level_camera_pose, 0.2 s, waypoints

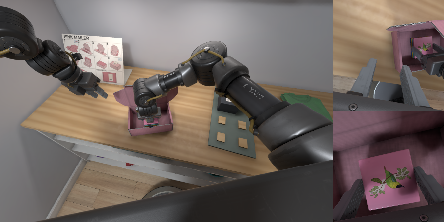R -88 601 407, -6 93 37, 99 0 16, 79. L -281 396 383, 21 95 24, 97 -17 -18, 39. Head -10 53. Camera 646, 0 80 60, 100 0 0
R478650352494593537599500516079 L430599346521595524597483482039 E500500

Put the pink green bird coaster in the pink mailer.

R478650352494593537599500516093
